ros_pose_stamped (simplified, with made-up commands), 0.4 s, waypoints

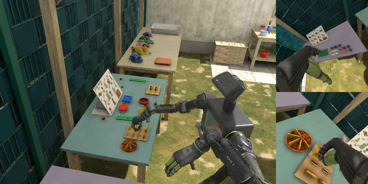R 490 -387 84, 0 -1 -100, 98 -21 1, 0, tips 15 39 124, 23 53 125, 6 54 125, -10 40 59, -21 40 54. L 392 340 471, 0 0 -100, -100 0 0, 96, tips 15 12 123, 21 -106 124, 4 -106 125, -13 -107 122, -28 -104 102. Base. Camera 679 1007 1282, -12 -85 -52, -99 12 2
right_pose: {position: {x: 0.4903, y: -0.3871, z: 0.0837}, orientation: {x: 0.779, y: 0.627, z: 0.000, w: 0.003}}
right_gripper: {position: 0.0000}
right_thumb: {thumb_x: 0.0149, thumb_y: 0.0392, thumb_z: 0.1236}
right_index: {index_x: 0.0231, index_y: 0.0530, index_z: 0.1254}
right_middle: {middle_x: 0.0061, middle_y: 0.0536, middle_z: 0.1246}
right_ring: {ring_x: -0.0098, ring_y: 0.0402, ring_z: 0.0590}
right_little: {little_x: -0.0213, little_y: 0.0397, little_z: 0.0535}
left_pose: {position: {x: 0.3922, y: 0.3398, z: 0.4711}, orientation: {x: 0.707, y: -0.707, z: 0.000, w: 0.001}}
left_gripper: {position: 0.0960}
left_thumb: {thumb_x: 0.0151, thumb_y: 0.0120, thumb_z: 0.1231}
left_index: {index_x: 0.0211, index_y: -0.1057, index_z: 0.1242}
left_middle: {middle_x: 0.0040, middle_y: -0.1062, middle_z: 0.1253}
left_ring: {ring_x: -0.0125, ring_y: -0.1069, ring_z: 0.1215}
left_little: {little_x: -0.0281, little_y: -0.1044, little_z: 0.1022}
base: {forward: 0.0000, left: 0.0000, turn_left: 0.000}

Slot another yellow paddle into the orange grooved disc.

right_pose: {position: {x: 0.5550, y: -0.3434, z: 0.0817}, orientation: {x: 0.660, y: 0.751, z: 0.012, w: 0.011}}
right_thumb: {thumb_x: 0.0169, thumb_y: 0.0541, thumb_z: 0.1175}
right_index: {index_x: 0.0213, index_y: 0.0446, index_z: 0.1221}
right_middle: {middle_x: 0.0056, middle_y: 0.0468, middle_z: 0.1211}
right_ring: {ring_x: -0.0098, ring_y: 0.0417, ring_z: 0.0561}
right_little: {little_x: -0.0215, little_y: 0.0412, little_z: 0.0508}
left_pose: {position: {x: 0.3929, y: 0.3398, z: 0.4708}, orientation: {x: 0.707, y: -0.707, z: 0.000, w: 0.001}}
base: {forward: 0.0000, left: -0.0002, turn_left: 0.000}
